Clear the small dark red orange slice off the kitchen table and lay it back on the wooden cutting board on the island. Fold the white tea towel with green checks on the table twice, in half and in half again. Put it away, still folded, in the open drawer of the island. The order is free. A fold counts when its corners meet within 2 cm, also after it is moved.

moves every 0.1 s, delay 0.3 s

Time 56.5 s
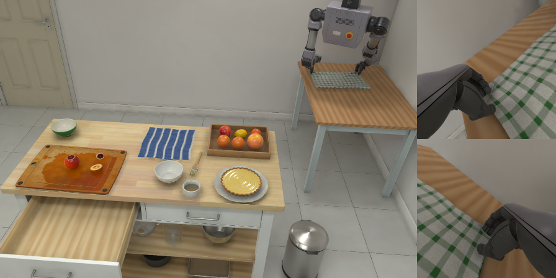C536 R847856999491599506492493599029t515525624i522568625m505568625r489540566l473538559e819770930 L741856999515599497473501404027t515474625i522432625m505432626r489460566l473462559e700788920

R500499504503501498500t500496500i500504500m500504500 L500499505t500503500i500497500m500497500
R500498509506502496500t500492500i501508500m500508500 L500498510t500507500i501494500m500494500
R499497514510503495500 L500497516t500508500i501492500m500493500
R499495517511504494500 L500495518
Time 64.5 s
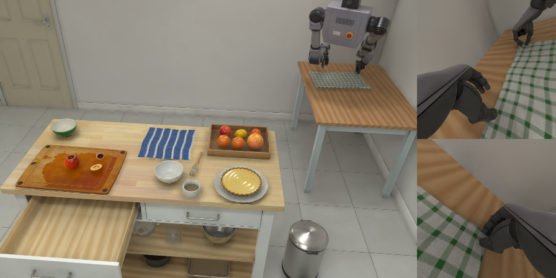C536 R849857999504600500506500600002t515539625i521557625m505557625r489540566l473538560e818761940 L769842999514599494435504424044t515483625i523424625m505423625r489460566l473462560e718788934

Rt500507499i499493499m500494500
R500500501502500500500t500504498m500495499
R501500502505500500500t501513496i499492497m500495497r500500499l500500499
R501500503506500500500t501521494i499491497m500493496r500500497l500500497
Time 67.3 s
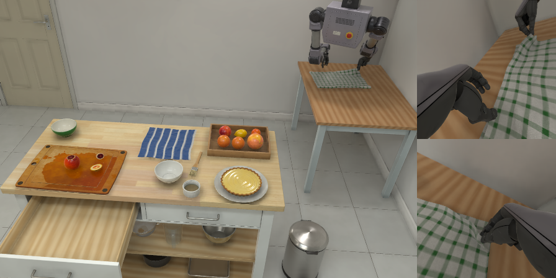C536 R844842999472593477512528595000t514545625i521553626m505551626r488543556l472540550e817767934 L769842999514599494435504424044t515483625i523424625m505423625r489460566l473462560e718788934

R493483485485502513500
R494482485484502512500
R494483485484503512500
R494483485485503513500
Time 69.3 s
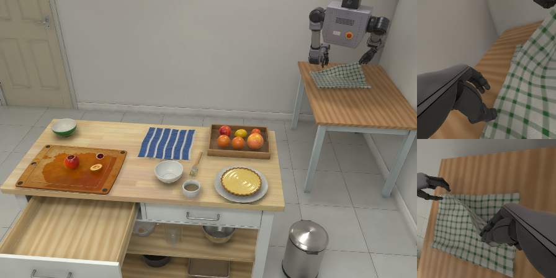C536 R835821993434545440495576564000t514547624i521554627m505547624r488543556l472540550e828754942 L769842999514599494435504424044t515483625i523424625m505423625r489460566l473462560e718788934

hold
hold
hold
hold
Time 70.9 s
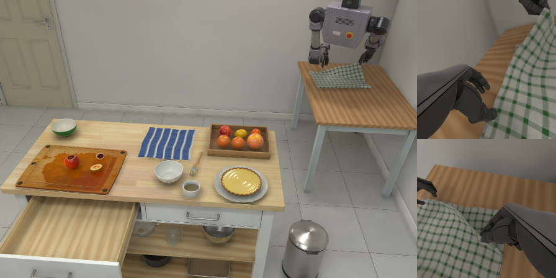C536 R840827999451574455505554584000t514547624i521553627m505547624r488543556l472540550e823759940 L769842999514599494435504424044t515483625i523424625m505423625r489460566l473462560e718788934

R507508515512497491500
R505506512510498492500
R504505510508498494500
R502504508507499495500
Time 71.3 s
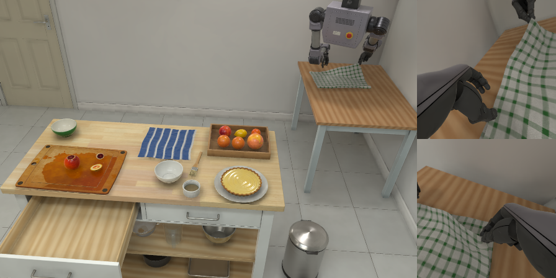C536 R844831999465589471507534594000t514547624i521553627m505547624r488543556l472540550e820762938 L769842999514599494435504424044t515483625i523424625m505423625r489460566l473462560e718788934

hold
R501501501
hold
hold
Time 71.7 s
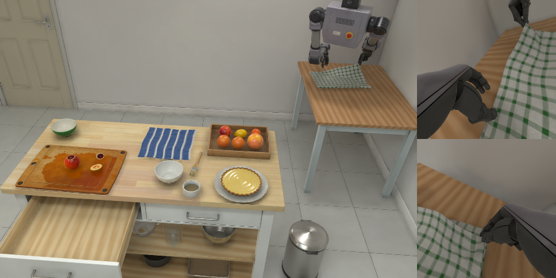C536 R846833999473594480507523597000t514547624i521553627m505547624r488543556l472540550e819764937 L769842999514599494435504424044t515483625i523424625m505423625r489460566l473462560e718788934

hold
hold
hold
R500499504501500500500
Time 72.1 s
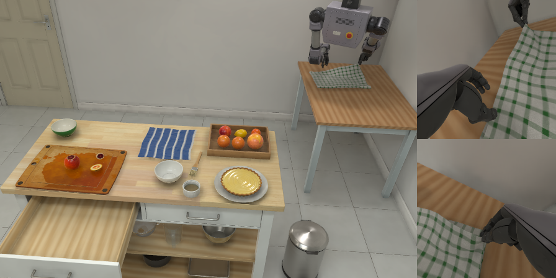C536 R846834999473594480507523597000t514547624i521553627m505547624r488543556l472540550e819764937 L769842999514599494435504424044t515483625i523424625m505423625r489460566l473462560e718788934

R499498509501500501500
R499498512502499502500
R500498511
R500499506
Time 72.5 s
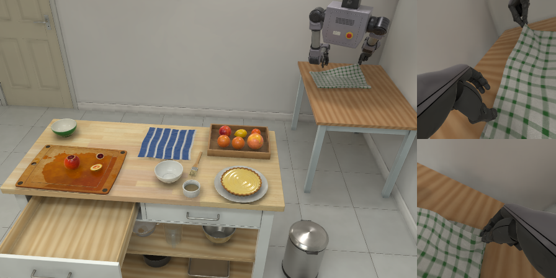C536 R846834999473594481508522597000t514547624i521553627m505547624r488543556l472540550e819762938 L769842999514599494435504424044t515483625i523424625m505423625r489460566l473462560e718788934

hold
hold
hold
hold
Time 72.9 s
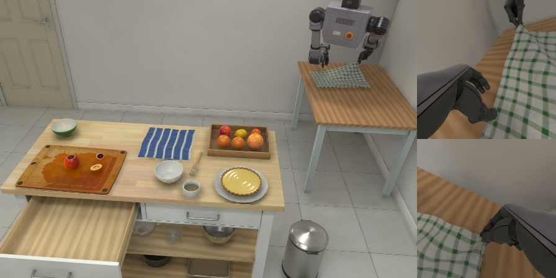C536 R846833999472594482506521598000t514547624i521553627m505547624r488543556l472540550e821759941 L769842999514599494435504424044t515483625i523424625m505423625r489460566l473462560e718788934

hold
hold
R502507501503501497500
R503514503506501493500
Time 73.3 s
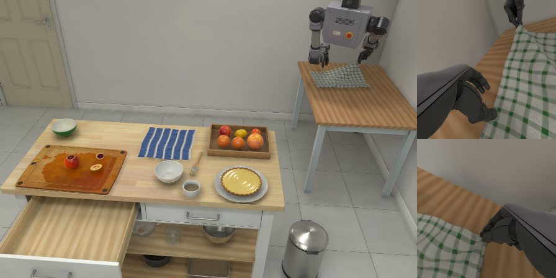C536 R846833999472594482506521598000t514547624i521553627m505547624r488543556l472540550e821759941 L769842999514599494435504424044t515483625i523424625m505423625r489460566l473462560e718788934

R503521503508500491500
R504523504508500490500
R506525503509501489500
R505524504509501488500
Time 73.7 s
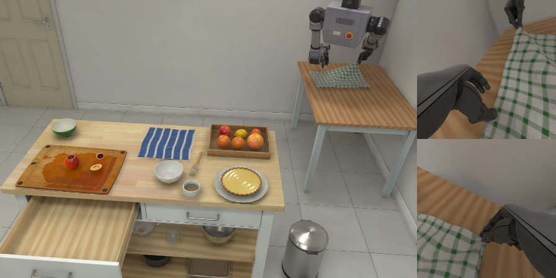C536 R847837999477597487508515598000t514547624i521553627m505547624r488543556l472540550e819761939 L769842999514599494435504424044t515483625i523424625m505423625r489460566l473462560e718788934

R504522503508501489500
R503518504507500491500
R503511502505500495500
hold
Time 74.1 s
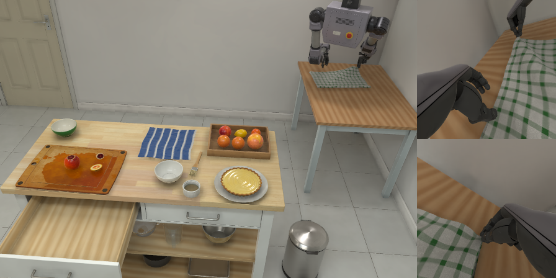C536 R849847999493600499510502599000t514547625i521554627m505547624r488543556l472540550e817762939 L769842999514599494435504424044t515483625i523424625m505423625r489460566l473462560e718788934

hold
hold
hold
hold
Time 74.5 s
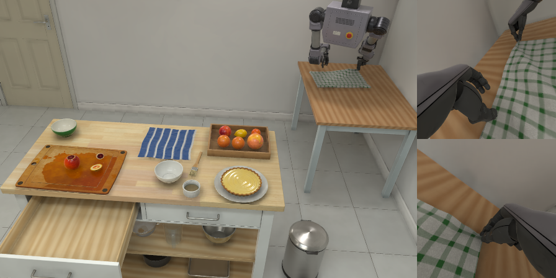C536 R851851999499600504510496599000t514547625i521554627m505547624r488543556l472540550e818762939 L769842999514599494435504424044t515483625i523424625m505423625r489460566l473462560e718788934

hold
Rm500493496
Rt502512495i499492497m500500498r500499502l500500502
Rt501490500i501510501m500514501r500498506l501498505
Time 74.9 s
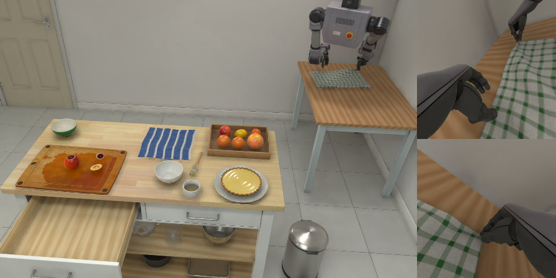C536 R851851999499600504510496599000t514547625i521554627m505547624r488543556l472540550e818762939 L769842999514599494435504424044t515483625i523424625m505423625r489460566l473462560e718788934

Rt501477500i502520499m500523501r500499507l500499506
Rt501474501i502520499m500526502r500499506l500499505
Rt500476500i501515498r500499505l500499505
Rt499488499i501506499m500508500l500499503
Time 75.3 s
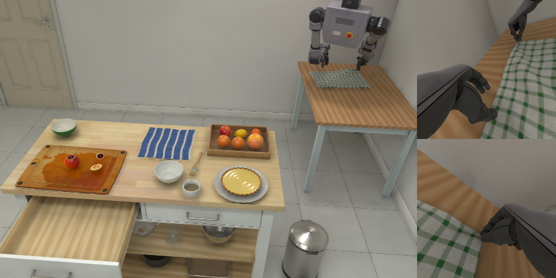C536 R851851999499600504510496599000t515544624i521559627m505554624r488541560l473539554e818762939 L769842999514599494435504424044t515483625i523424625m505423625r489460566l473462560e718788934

hold
Rt500499500
hold
hold
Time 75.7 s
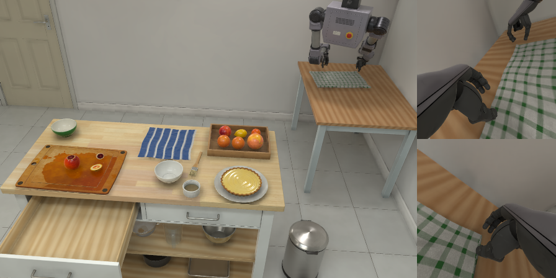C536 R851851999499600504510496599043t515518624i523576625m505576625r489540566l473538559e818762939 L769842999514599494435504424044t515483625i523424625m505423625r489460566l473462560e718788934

hold
hold
hold
hold
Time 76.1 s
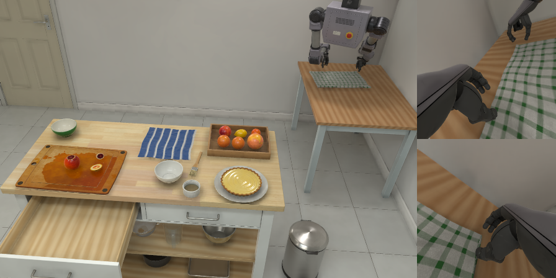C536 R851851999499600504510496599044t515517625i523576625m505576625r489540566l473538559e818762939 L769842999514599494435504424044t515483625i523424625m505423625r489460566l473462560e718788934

R500497500502500501500
R500493498504499503500
R499488491508497507500
R497484483511495509500
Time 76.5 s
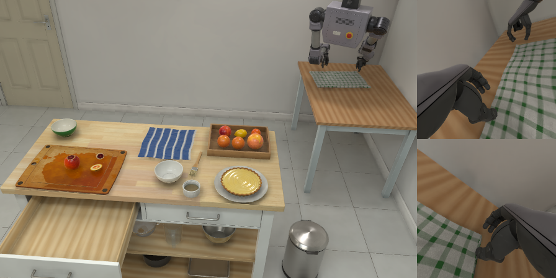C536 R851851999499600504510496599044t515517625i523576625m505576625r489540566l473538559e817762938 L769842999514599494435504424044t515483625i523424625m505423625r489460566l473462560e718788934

R491485468508498510500
R483489456502503509500
R478495450498506508500
R477498449496506507500
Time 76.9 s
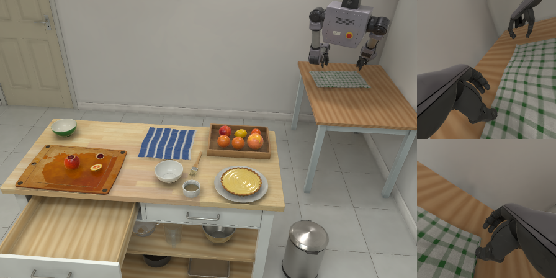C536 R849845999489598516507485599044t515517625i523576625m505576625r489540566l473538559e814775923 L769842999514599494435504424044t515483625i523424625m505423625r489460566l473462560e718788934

R479499449495506507500
R480499450495506506500
R482500457496505505500
R486500467497504504500
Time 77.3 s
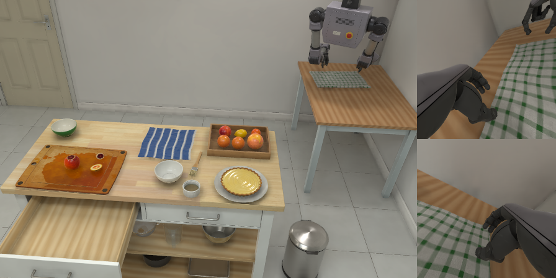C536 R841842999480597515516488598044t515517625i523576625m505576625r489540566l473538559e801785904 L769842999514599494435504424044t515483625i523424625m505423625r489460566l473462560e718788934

R493500483
hold
hold
R500500500
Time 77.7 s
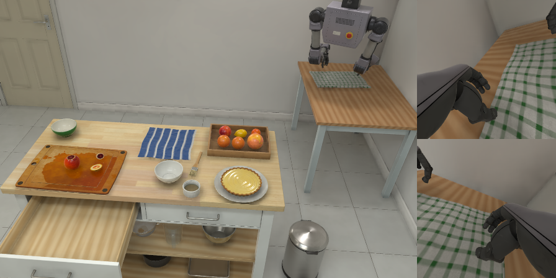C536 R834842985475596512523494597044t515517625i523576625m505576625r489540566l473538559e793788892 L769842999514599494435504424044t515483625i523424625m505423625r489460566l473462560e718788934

hold
B498502497
B496508492
B492515485
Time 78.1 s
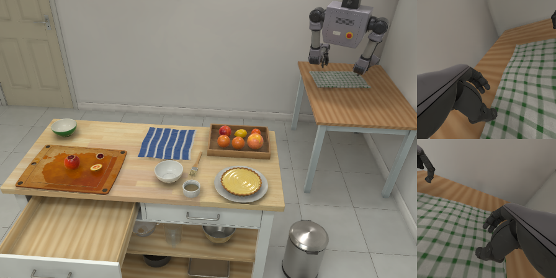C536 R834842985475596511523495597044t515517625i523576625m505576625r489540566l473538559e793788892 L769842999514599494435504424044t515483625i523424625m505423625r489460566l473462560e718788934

B489521478
B486527471
B484533466
B482540460
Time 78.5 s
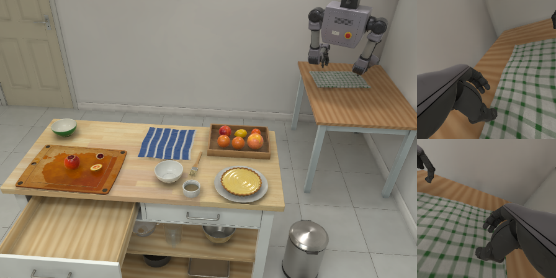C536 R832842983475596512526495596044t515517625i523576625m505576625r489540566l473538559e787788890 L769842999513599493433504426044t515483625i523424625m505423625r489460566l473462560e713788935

B479545454
B477550448
B475553445
B473558440
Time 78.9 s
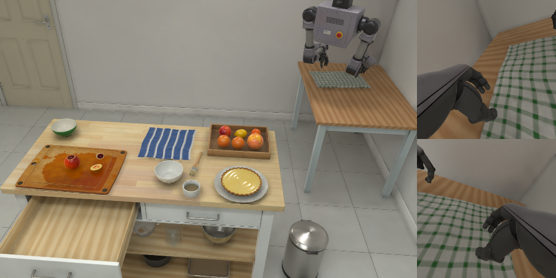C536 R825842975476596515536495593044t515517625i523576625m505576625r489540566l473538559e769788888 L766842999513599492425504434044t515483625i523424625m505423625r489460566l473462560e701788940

B472561437
B471565434
B470568431
B470569430
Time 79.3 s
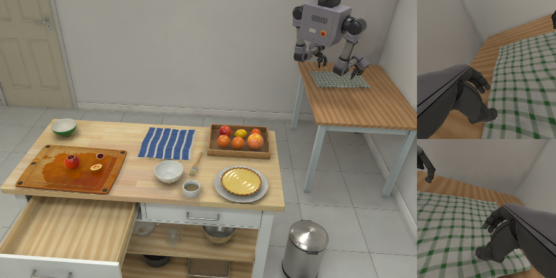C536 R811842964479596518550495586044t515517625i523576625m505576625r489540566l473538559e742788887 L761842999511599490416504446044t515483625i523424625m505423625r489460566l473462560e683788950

B469570428
B469569429
B469569429
B470569430
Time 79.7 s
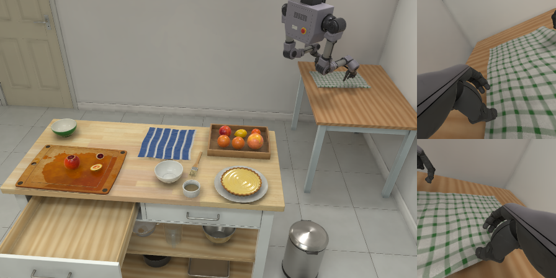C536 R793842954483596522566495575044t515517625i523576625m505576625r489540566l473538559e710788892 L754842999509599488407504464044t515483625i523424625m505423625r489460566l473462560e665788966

B470569430
B471565434
B471563435
B473559439
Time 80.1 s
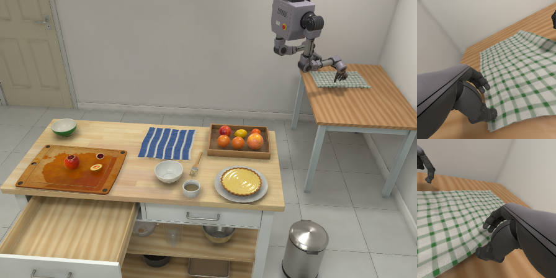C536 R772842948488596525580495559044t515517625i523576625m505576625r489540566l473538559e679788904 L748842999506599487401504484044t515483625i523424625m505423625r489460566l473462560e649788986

B474557441
B477551448
B478548451
B480542456
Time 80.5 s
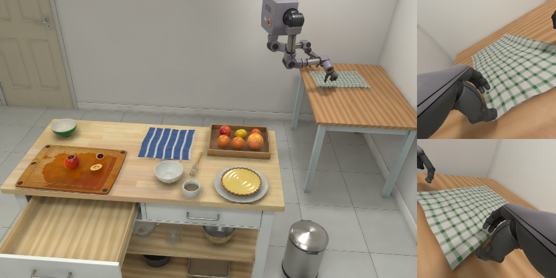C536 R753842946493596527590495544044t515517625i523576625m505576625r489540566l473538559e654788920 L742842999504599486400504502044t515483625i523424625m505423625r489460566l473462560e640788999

B482536462
B485530469
B488524475
B491518481
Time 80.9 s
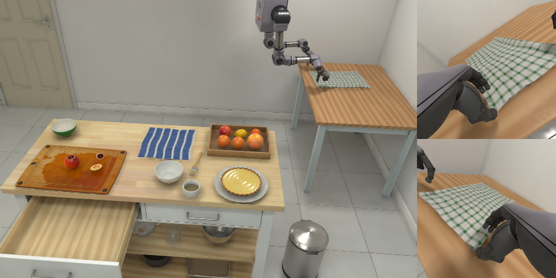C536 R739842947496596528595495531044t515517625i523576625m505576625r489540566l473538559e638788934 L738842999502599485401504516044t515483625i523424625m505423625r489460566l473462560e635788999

B494509488
hold
hold
hold
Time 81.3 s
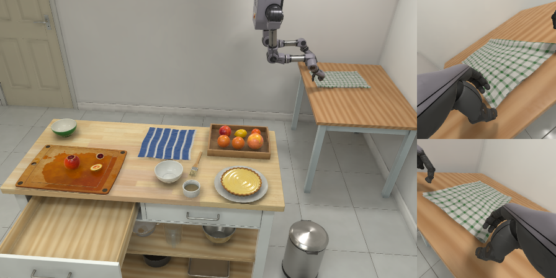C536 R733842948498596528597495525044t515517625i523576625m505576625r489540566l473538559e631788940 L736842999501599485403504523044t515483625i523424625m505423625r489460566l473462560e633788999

hold
hold
hold
hold
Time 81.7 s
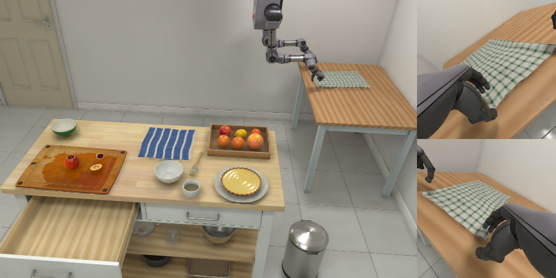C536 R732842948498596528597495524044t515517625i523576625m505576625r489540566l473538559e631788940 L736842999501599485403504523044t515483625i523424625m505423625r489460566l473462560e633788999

hold
R508507504498496500500 L503507498501498500500
R516515509497491499500 L507515497503496500500
R524522513495487499500 L511522495504494500500
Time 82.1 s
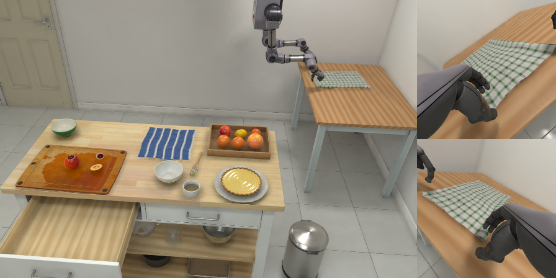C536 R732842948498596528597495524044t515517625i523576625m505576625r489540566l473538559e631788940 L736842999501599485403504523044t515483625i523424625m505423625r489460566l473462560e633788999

R524526513494486499500 L511526496505493500500
R517525510494489498500 L506526497504495500500
R509522505495494498500 L503523498503498500500
R502518502496497498500 L500518499503500500500
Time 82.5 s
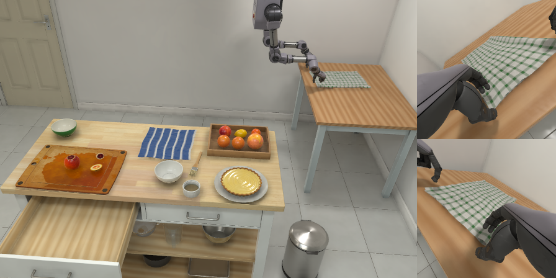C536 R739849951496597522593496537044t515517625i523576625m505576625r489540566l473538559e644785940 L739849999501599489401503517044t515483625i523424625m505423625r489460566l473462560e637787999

R500513501497498499500 L500513500
R500506500 L500507500
R499503500 L499503500
Rt499501500 L498503500m500499501
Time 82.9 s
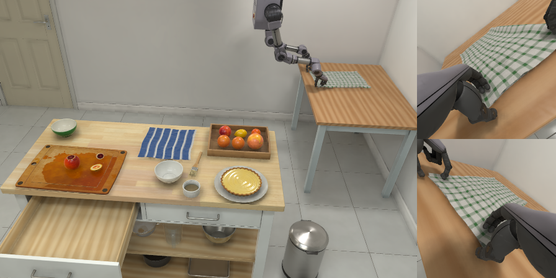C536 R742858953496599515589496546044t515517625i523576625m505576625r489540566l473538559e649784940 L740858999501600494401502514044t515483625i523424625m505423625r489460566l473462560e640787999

hold
Rt499503500i500499500m500500501 Lt500497500i500501500m500500501
Rt499506500i500495500m500496501 Lt500494500i500505500m500504501
R498504499500500501500 L498504500
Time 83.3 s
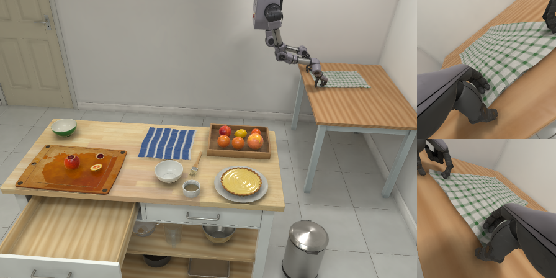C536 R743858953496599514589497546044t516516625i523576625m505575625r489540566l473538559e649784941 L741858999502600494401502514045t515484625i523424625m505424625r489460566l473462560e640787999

R498504499t500506499i500496500m500495500 Lt500494500i500504500m500504500
Rt500505500i500496500m500495500 Lt500495500i500504500m500505500
Rt500504500i500496500 Lt500495499i500504500
Rt500503500i500496500m500501500 Lt500494499i500504500m500505500
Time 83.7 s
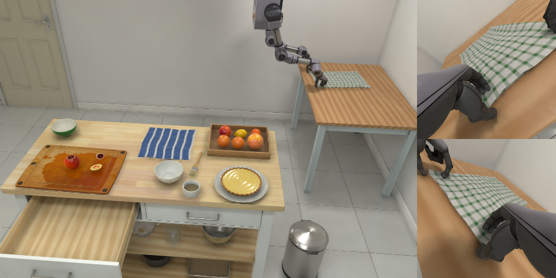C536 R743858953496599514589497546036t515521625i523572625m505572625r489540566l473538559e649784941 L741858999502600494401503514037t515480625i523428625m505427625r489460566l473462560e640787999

Rt500505500i500496500 Lt500494499i500504500m500504500
Ri500496500 Lt500496500i500504500m500504500
R496505499t500504500i500496500 Li500504500m500504500
Rt500505500i500496500m500501501 L496505501t500497500i500504500
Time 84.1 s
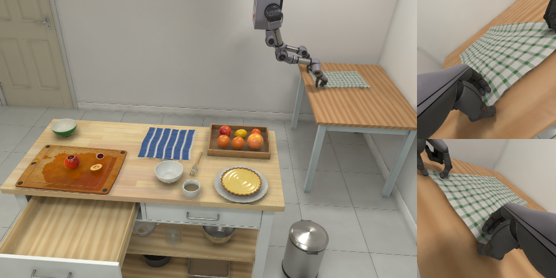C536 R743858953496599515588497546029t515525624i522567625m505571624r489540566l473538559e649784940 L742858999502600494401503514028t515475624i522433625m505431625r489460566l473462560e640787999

Rt500506500i500496500 Lt500496500i500505500m500504501
Ri500496500 Li500505500
Rt500508499i500495500 Lt500495500i499505500m500504501
R497505499t500508499i500495500 Lt500496500i499506499m500498500
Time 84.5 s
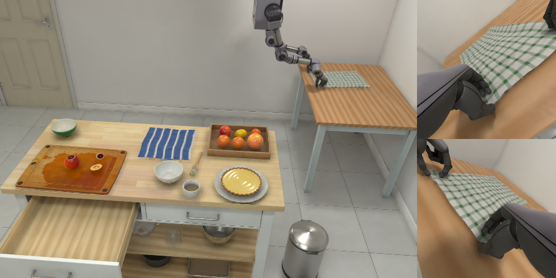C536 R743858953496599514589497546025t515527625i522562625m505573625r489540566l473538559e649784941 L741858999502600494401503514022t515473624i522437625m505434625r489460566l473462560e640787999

Rt500508499i500495500 Lt500496500i499506499
R497504499i500495500 Lt500495500i499507500
Rt500505500i499494500 Lt500495500i500502500
Ri499493499 Lt500494500i500501499
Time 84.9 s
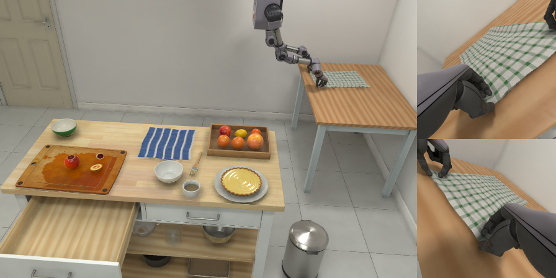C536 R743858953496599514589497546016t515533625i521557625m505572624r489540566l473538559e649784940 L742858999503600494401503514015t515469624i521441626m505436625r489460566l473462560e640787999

Rt500505500i499492498 Lt500493499
Rt499506500i500496499 Lt500493499
Rt499507499 Lt500494498i499506498m500501500
Rt500507497i500495498m500499500 Lt501487495i499511497m500505499r500500498l500500498
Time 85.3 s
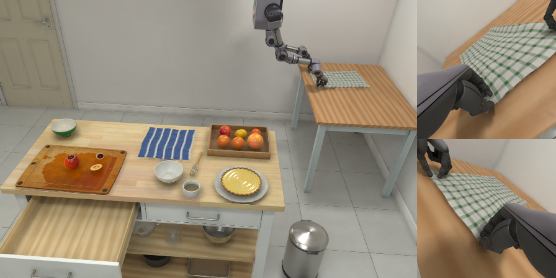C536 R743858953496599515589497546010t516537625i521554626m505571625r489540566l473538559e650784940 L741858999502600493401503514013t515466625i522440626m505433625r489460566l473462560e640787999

Rt501514495i499490497m500494499r500500498l500500498 Lt502479492i499514495m500509497r500500497
Rt502522491i499486495m500490498r500500497 Lt502479491i499514495m500509497l500500497
Rt503523490i499486494r500500497l500500497 Lt502486494r500500497
Ri499486494m500493498r500500497 Lr500500497l500500498
